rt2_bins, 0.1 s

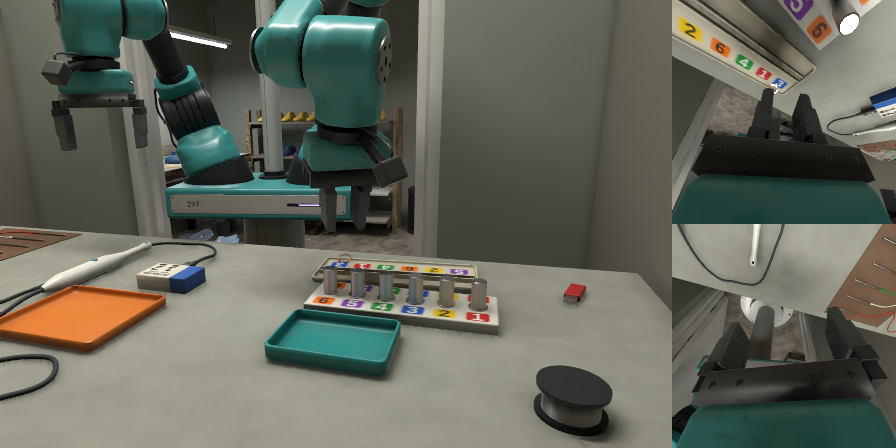R 566 -100 172, 0 0 -100, 31 -95 0, 94. L 671 281 83, -21 -9 -97, 38 -93 0, 27. Camera 1236 352 217, -96 -14 -25, -14 99 -2

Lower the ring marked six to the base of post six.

0 128 128 128 128 128 128 0 118 127 122 126 136 101 182
